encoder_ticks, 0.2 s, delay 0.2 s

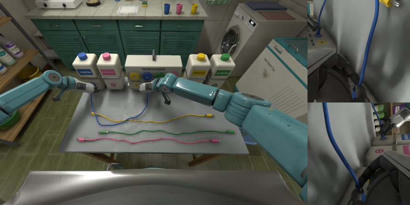R joints 60 13 -80 70 49 -31 -39, 567 38 43, 60 0 -80, 1 100 0, 0, tips 18 36 106, 19 55 108, 7 43 67. L joints 52 53 -63 68 102 -42 -113, 571 369 40, 60 16 -78, 1 98 21, 0, tips 19 -37 105, 19 -55 107, 7 -44 65. Torso joints 384. Base. Head 0 56. Camera 112 0 579, 56 0 -83, 0 -100 0
2731,2197,1134,2850,2606,1700,1601,0,18,36,106,19,55,108,7,43,67,2641,2651,1335,2821,3214,1566,762,0,19,-37,105,19,-55,107,7,-44,65,384,0,0,2048,2048,2685

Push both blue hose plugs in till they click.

2757,2176,1120,2770,2704,1733,1516,0,18,39,105,19,52,107,7,44,66,2670,2597,1345,2730,3220,1538,723,0,18,-41,104,20,-51,106,7,-45,63,384,0,0,2048,2049,2685
